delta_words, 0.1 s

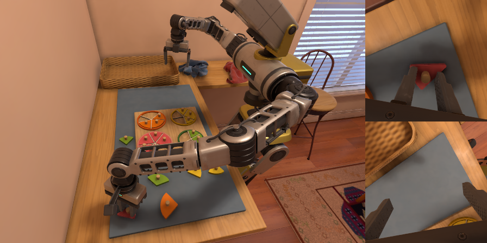R -12 471 1022, 0 100 0, 99 0 -16, 110. L -144 619 283, -5 99 -11, -91 0 40, 29. Base. Camera 1497, 3 66 75, 100 -4 0

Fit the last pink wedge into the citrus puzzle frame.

R right 0 L right 0 close 29 B500500500
